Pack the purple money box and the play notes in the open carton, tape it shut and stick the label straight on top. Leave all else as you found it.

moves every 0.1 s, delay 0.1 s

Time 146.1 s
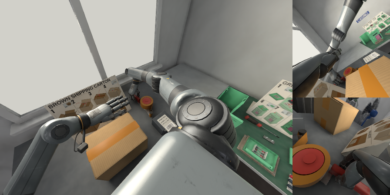C548 R484658393521598499435513425016t517529623i525562624m506562625r486560622e523574343 L467605313529590532440544433028t558397574i533358597m506347601r478356597e410603207 E455548

R499500501502501501500
R499500501501500501500t504528490i500488496m500492497r500492497
Rt501510498i500496499m500497499r500497499
Rt500499500i500501500m500501500r500501500
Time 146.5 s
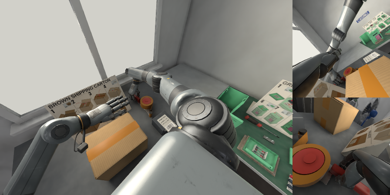C548 R484659393520598499435513425017t517528624i525562624m506562625r486560622e522574343 L467605313529590532440544433028t558397574i533358597m506347601r478356597e410603207 E455548

Rt500499500r500502500
Rt500499499i500502500m500502500r500503500
Rt500499500i500502500m500503500r500503500
Rt500495499i501506500m500507499r499507500
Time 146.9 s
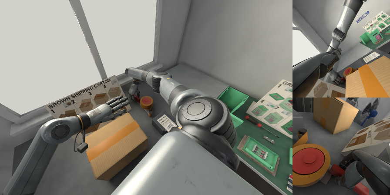C548 R483659393520598500435513425022t517526623i525565624m506564626r486563622e523574343 L467605313529590532440544433028t558397574i533358597m506347601r478356597e410603207 E455548

Rt500491500i501512500m500511499r499513499
Rt500489500i501513500m500512499
Rt500493500i501508500r499510500
hold
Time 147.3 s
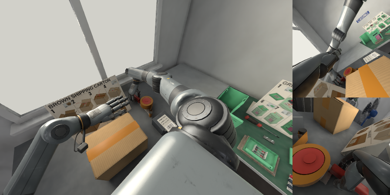C548 R484659393520598500435513425044t517516623i526578624m506577624r485575621e523574343 L467605313529590532440544433028t558397574i533358597m506347601r478356597e410603207 E455548

Rr500503500
R500498500
R500489500
R500477499
